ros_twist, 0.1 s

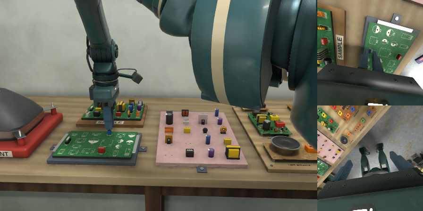R 351 -27 372, 0 0 -100, 0 -100 0, 110. L 224 628 42, 0 0 -100, -86 -52 0, 12. Base. Camera -282 120 372, 78 52 -36, 55 -83 0

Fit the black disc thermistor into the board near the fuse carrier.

right_twist: {linear: {x: 0.000, y: 0.000, z: 0.000}, angular: {x: 0.00, y: 0.00, z: 0.00}}
right_gripper: {position: 0.110}
left_twist: {linear: {x: 0.109, y: -0.132, z: 0.100}, angular: {x: 0.00, y: 0.00, z: 0.00}}
left_gripper: {position: 0.017}
cmd_vel: {linear: {x: 0.000, y: 0.000}, angular: {z: 0.00}}
